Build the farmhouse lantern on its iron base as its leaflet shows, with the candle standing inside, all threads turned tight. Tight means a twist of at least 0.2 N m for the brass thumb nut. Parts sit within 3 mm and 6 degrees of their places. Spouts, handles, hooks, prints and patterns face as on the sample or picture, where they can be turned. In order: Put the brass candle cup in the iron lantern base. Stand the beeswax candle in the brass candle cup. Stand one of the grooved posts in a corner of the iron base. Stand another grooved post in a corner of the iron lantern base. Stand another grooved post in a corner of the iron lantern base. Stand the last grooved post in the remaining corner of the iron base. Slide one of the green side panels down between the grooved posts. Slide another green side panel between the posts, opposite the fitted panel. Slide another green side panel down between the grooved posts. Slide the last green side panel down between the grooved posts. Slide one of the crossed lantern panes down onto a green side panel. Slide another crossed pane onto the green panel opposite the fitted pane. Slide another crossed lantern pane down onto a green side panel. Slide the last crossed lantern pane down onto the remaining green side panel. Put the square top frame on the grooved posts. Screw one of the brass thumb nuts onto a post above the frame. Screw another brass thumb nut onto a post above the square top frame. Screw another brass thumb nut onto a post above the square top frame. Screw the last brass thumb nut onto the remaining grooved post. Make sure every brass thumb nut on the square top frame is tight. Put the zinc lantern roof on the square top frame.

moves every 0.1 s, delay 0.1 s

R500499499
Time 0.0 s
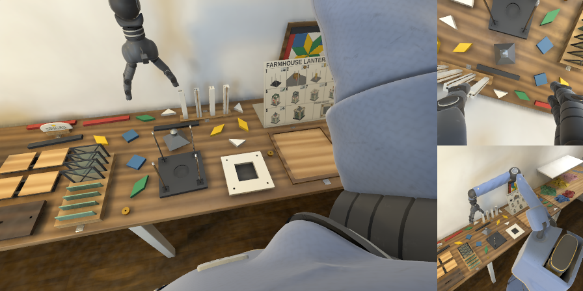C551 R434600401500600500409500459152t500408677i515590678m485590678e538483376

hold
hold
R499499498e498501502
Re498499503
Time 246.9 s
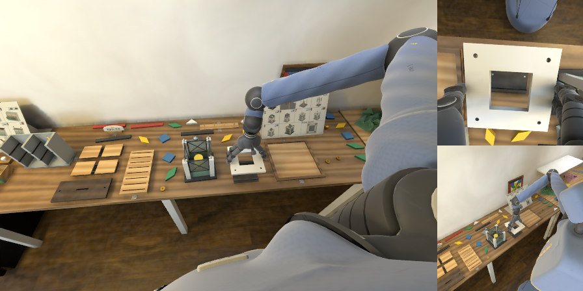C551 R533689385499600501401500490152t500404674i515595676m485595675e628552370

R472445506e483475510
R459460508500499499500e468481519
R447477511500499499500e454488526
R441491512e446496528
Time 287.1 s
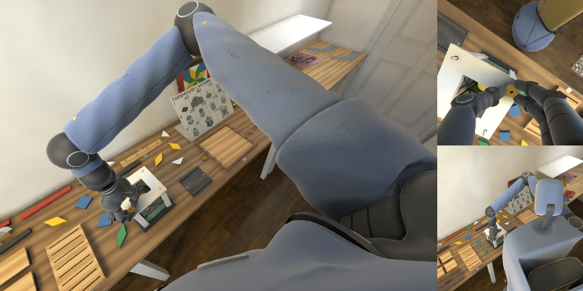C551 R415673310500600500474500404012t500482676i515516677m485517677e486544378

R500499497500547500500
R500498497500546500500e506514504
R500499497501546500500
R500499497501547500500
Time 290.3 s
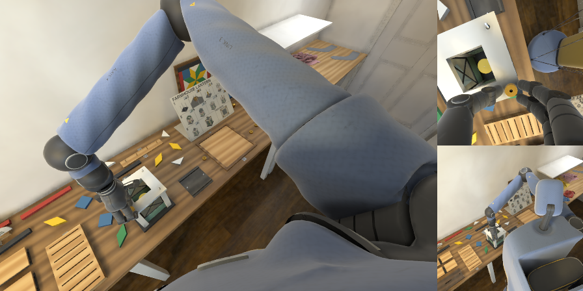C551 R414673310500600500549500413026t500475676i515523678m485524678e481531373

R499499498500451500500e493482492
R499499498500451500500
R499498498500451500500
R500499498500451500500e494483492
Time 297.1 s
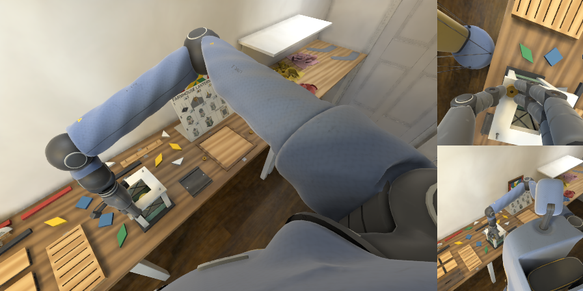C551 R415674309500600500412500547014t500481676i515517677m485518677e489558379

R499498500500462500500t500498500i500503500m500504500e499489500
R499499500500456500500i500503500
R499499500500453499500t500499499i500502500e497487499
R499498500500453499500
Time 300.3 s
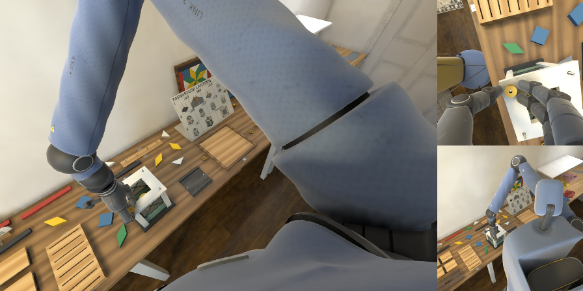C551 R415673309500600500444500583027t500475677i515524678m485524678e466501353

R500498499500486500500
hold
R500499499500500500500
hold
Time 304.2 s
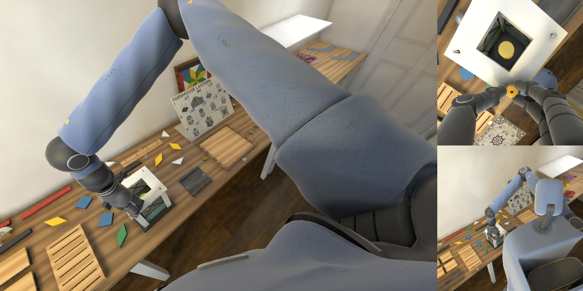C551 R414674309500600500597500476011t500483675i515516677m485515677e480530373

R501499499501528500500
R501499499501522500500
R500499498500520500500
R500499498500519500500
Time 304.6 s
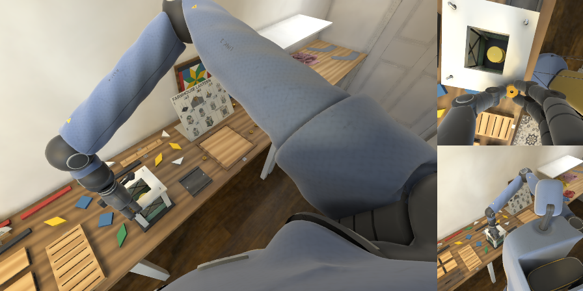C551 R414674310500600500582501443011t500483675i515516677m485515677e482533374

R501499498500519500500
R501499498500520500500
R500499498500520499500
R500499498500519499500e503506503
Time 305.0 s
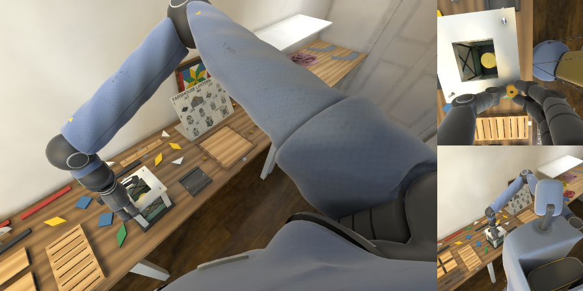C551 R414674310500600500558500419011t500483675i515516677m485515677e483537375

R501499498500519500500
R501499498500520500500
R501499498500520500500
R501499498500519500500
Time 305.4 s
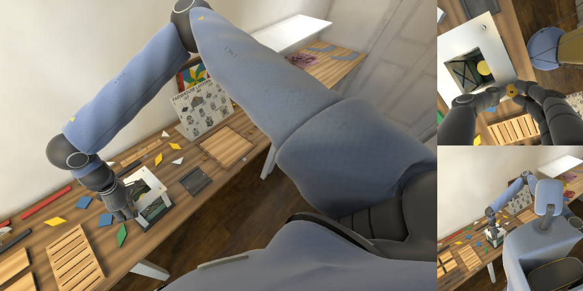C551 R415674310500600500532500405010t500483675i515516677m485516677e484540376

R500499497500519500500e503505502
R500499497500519500500
R500499497500514500500
R500499497500509500500
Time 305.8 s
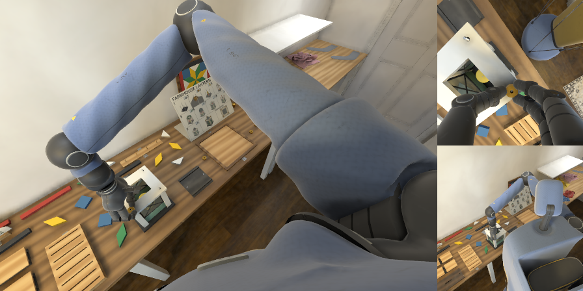C551 R415673310500600500505500400010t500483675i515515677m485516677e485542377

R500499497500507500500
R500499497500507500500
R500499497500507499500
R499499497500507499500
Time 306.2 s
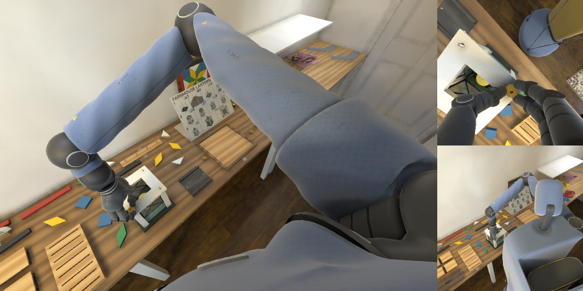C551 R415673310500600500494500400010t500483675i515515677m485516677e486543377

R499499497500507500500
R500499499500498500500
hold
hold
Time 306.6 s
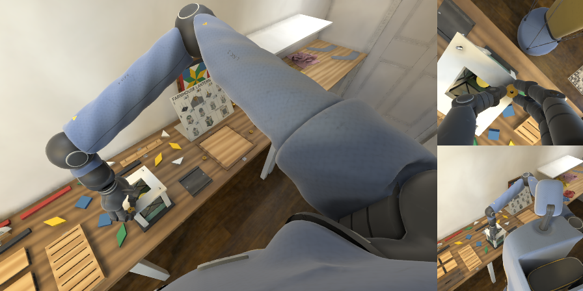C551 R415673310500600500490500400010t500483675i515515677m485516677e486544377

hold
hold
R500499498500504500500
R500499498500508500500
R500499498500510500500
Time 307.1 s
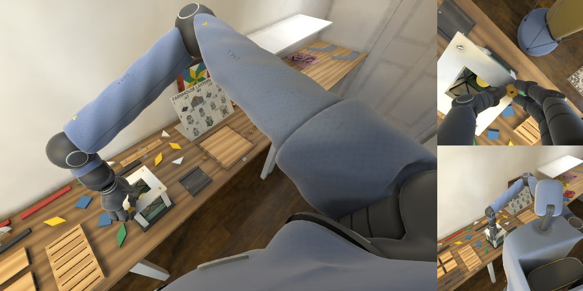C551 R415673310500600500490500401010t500483675i515515677m485516677e486544378

R500499498501510500500
R500499498501507500500
R499499498500505500500
R499499498500504499500
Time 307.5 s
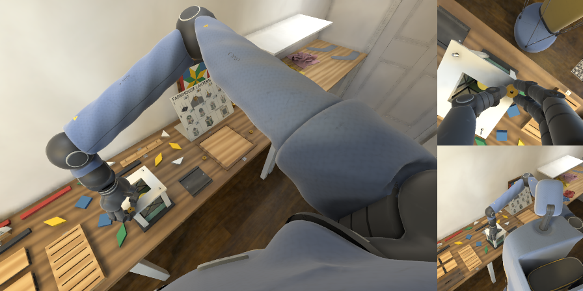C551 R415673310500600500478500403010t500483675i515515677m485517677e487545378

R500499498500504499500
R500499498500504500500
R500499498500504500500
R500499498500505500500
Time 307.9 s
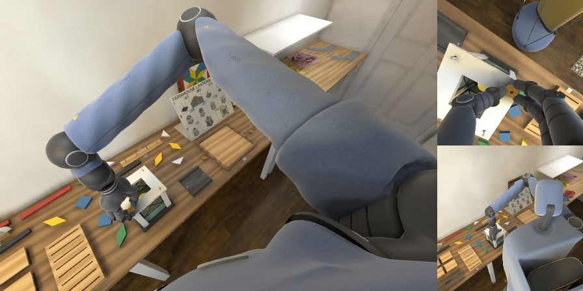C551 R415673310500600500473500404010t500483675i515515677m485517677e487546378

R499499498501505500500t500527487m500478490
R499499498501504500500
R499499498500504500500
R500499498500505500500
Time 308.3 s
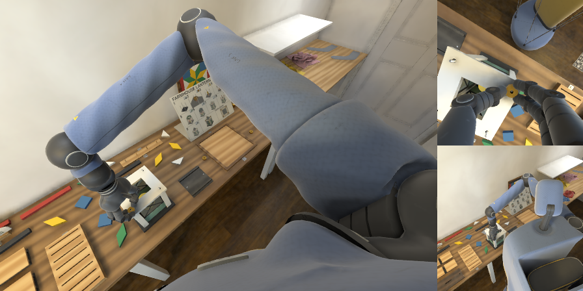C551 R415673310500600500468500405010t500483676i515514677m485516677e487546378

R499499499500499500500
hold
hold
hold
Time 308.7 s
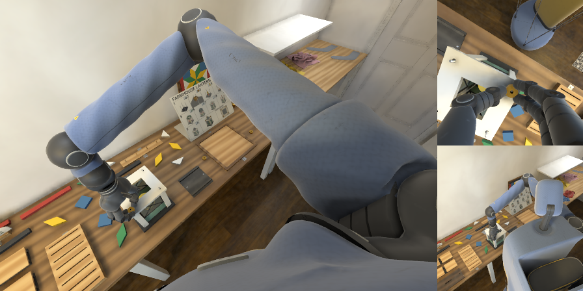C551 R415673310500600500469500405010t500483676i515515677m485516677e487547378

hold
Rt500518492i500486494m500485494
Rt500504499i500497499m500496499
Rt500499500i500501500m500501500
Rt500498500i500502500m500502500
Rt500497500i500503500m500503500
Rt500495500i500506500m500505500
Rt500493500i500508500m500507500
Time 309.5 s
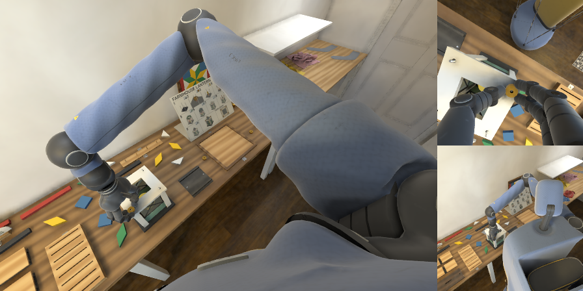C551 R415673310500600500468500405016t500480676i515518678m485519678e487547378

Rt500493500i500508500m500505500
Rt500494500i500504500
Rt500496501
R500496498
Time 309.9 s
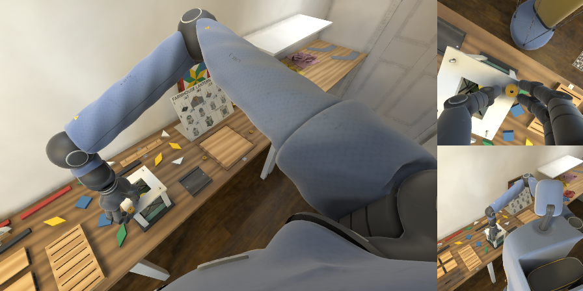C551 R415673310500600500468500405031t500472676i515525678m485525678e487547378

R501487499t500506499i500496499m500496499
R504479505500499500500t500514496i500491498m500491498
R514480521500495500500t500501500i500501501m500501501
R524485536500491500500t500497501i500503501
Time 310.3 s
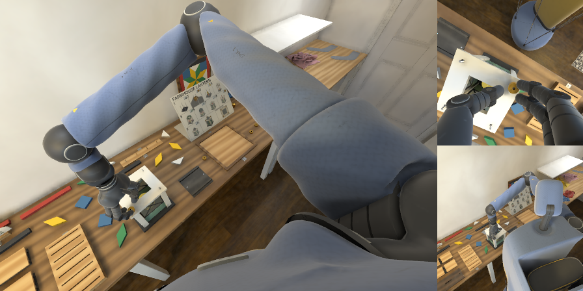C551 R417667313499600500470500405019t500479674i515520676m485520677e490543379

R529491544500489500500e547485517
R531496547500488499500t500498501m500502500e550487517
R531497547500488499500e551490515
R531498547500488499500e549492512
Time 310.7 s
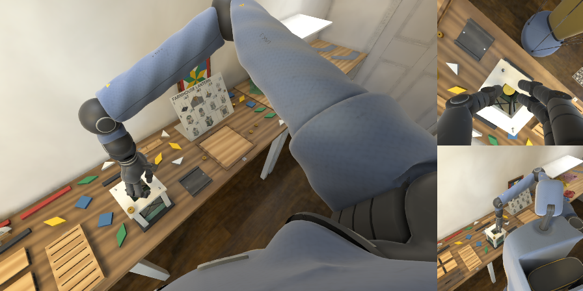C551 R429664333500600500486500401029t500474676i515525678m485525678e509537386

R531499547501488500500e550493510
R530501547501488500500e548495508
R530507546500488500500e545499506
R529514545500487500500e541506505
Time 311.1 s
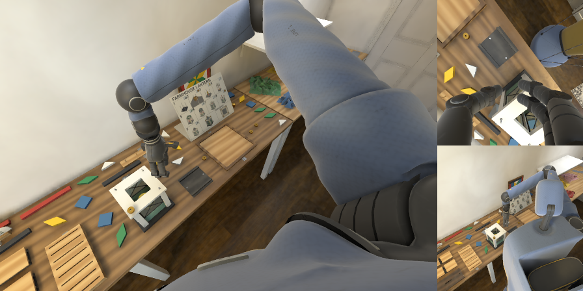C551 R441664351500600500503500400029t500473677i515525678m485525678e530533391

R528521543501487500500e535511504
R527528540501488499500e528514503
R525532537501488499500e526516503
R524534537501488500500e523518502
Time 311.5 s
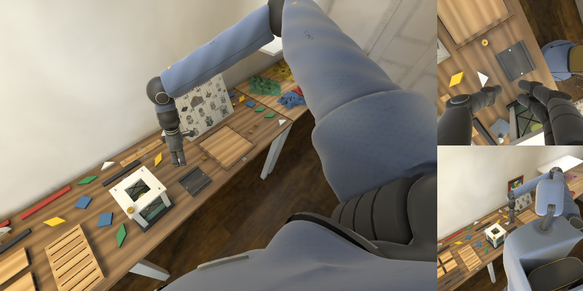C551 R455676373500600500524499403029t500473677i515525678m485525678e545536393

R524534537501488500500e520517501
R525535536501488500500e519517501
R523532535501489500500e520522501
R520530532501490500500
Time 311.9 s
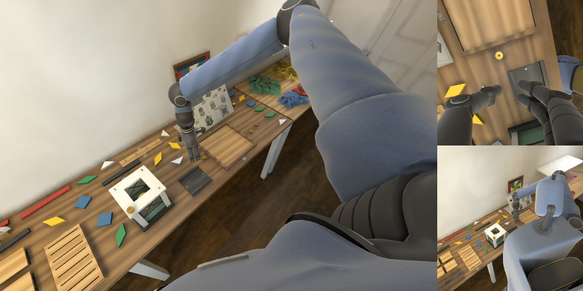C551 R464689388500600500540499408029t500473677i515525678m485525678e554543393

R519532525501491500500
R514528520501493501500e513527499
R507523511e509527499
R502518503501499500500e501519499
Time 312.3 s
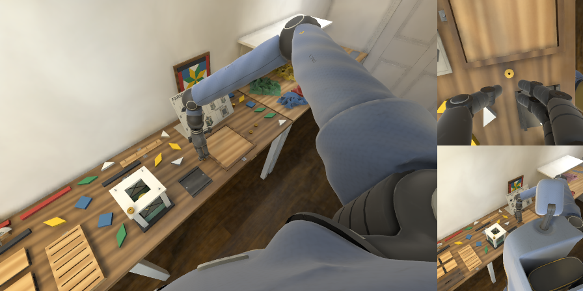C551 R473706401500600500552500415029t500473677i515525678m485525678e560554393

R500508499e497508500
R499500498
hold
hold
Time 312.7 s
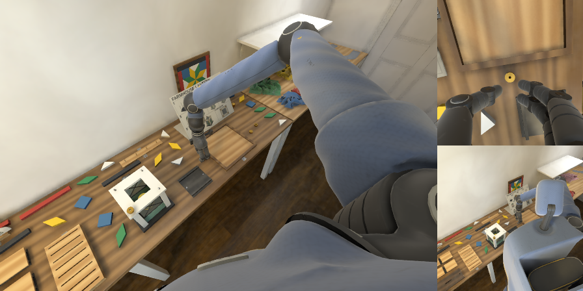C551 R473709401500600500553500415029t500473677i515525678m485525678e560558393

hold
R504504503
R508509507499499500500
R507515507e507520498
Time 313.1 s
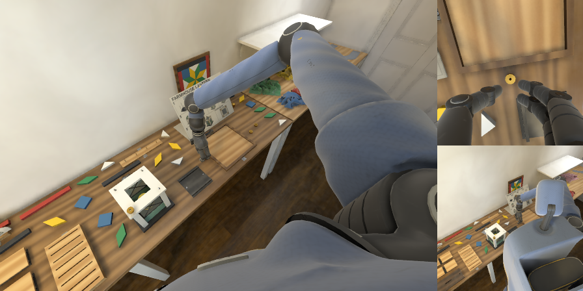C551 R474710403500600500553500415029t500473677i515525678m485525678e560558393

R504519504e508528497
R503518500e502524498
R500512499e498513499
R498505499e499507499
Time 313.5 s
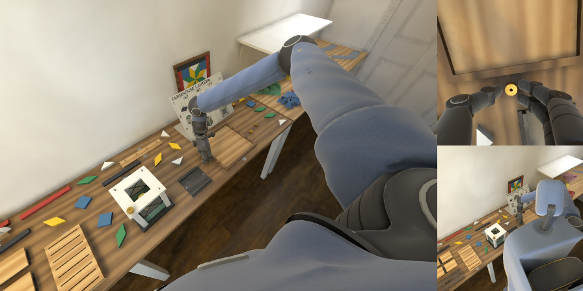C551 R476717405500600499553499415029t500473677i515525678m485525678e562566392

hold
hold
hold
Rt500505500i500496500m500495500
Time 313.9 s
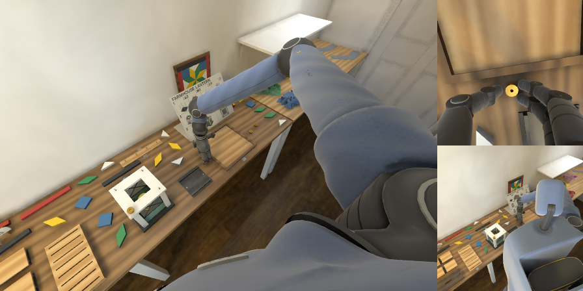C551 R476719405500600500553500415029t500473677i515525678m485525678e562568392

hold
R500499498t500505500i500496500m500495500
Rt500505500i500496500m500495500
Rt500505500i500496500m500495500
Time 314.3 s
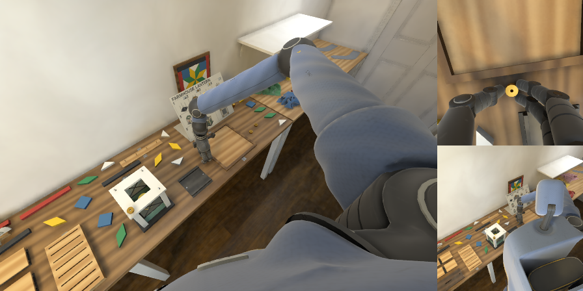C551 R476719405500600500553500415021t500478677i515521678m485521678e562568392

Rt500505500i500496500m500495500
Rt500499500i500501500m500495500
Rt500504498i500498499m500498499
Rt500509497i500494498m500495498
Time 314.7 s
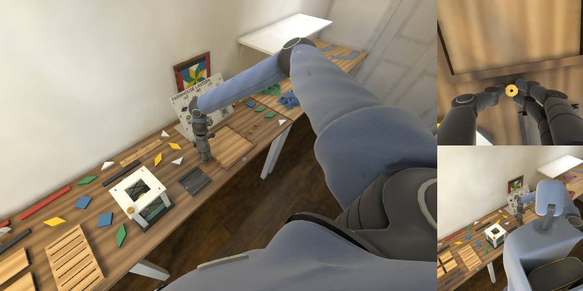C551 R476719405500600500553500415016t500480677i515520678m485516679e562568392

Rt500514495i500490497m500492497
R499493499t500512496m500492497
R499482498500499500500t500512495i500490496m500491496
R496471492500492500500
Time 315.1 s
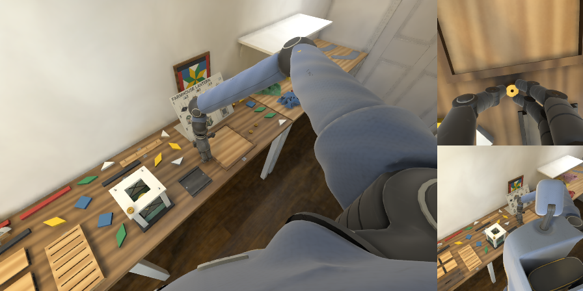C551 R476718405500600499553500415013t500482676i515519678m485516678e562567392

R490465483500480500500i500489496
R485464475500470500500t500512495
R483465471500465500500e484471503
R483467469500463499500e482470502
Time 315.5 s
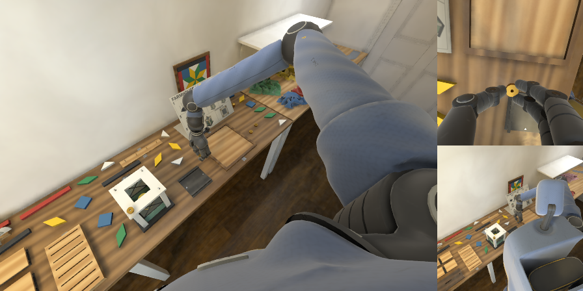C551 R472705398499600500574500433012t500482676i515518678m485516678e562557393

R483469469500463499500e482472501
R482470469499463500500e482473500
R483470469499462500500
R482469469499462500500
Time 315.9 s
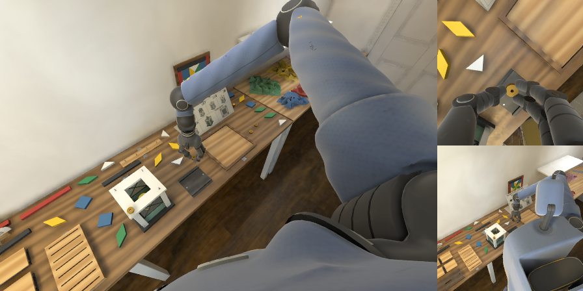C551 R464690384500600500600500491012t500482676i515518678m485516678e554544393

R482469469499463499500
R482469469500463499500e476471496
R482470469500463500500e478471495
R482471468499463500500e478474494
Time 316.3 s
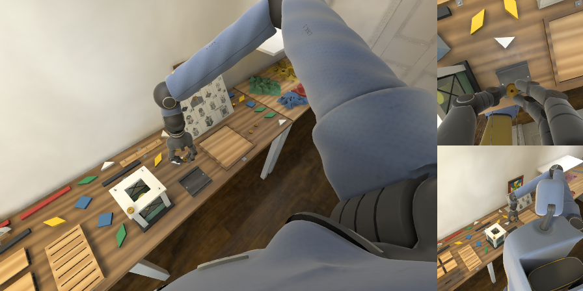C551 R457677370500600501588500547012t500482676i515518678m485516678e545531392

R482473467499462500500e476477493
R481477466499462500500e475479493
R480482465499463500500e471483492
R479487464500463500500
